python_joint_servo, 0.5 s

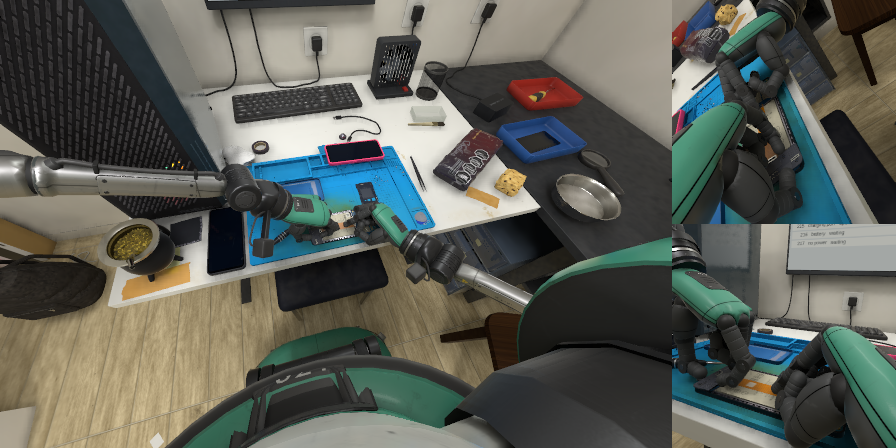R joints -23 52 -14 122 -152 -10 -141, 398 -134 16, 39 70 -60, 82 4 58, 0, tips 21 44 81, 17 48 125, 6 44 74, -10 40 66, -22 39 59. L joints 102 29 -120 108 96 -24 -19, 387 -53 5, 0 -4 -100, -1 100 -4, 8, tips 18 -31 106, 18 -63 108, 6 -45 64, -10 -42 57, -22 -41 52. Torso joints 204. Camera 146 -19 475, 49 -16 -86, -25 -97 4
right.servo_j([-0.396, 0.908, -0.244, 2.135, -2.653, -0.175, -2.469])
right.gripper.move(0.000)
right.move_thumb(0.021, 0.044, 0.081)
right.move_index(0.017, 0.048, 0.125)
right.move_middle(0.006, 0.044, 0.074)
right.move_ring(-0.010, 0.040, 0.066)
right.move_little(-0.022, 0.039, 0.059)
left.servo_j([1.778, 0.500, -2.089, 1.888, 1.672, -0.422, -0.333])
left.gripper.move(0.008)
left.move_thumb(0.018, -0.031, 0.106)
left.move_index(0.018, -0.063, 0.108)
left.move_middle(0.006, -0.045, 0.064)
left.move_ring(-0.010, -0.042, 0.057)
left.move_little(-0.022, -0.041, 0.052)
torso.move(0.204)

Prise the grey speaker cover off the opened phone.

right.servo_j([-0.389, 0.907, -0.252, 2.126, -2.654, -0.171, -2.469])
right.move_thumb(0.022, 0.045, 0.081)
right.move_index(0.017, 0.044, 0.123)
right.move_little(-0.022, 0.038, 0.060)
left.servo_j([1.812, 0.510, -2.058, 1.916, 1.689, -0.459, -0.313])
left.gripper.move(0.000)
left.move_thumb(0.018, -0.033, 0.105)
left.move_index(0.018, -0.058, 0.106)
left.move_middle(0.006, -0.045, 0.066)
left.move_ring(-0.010, -0.042, 0.059)
left.move_little(-0.022, -0.041, 0.053)
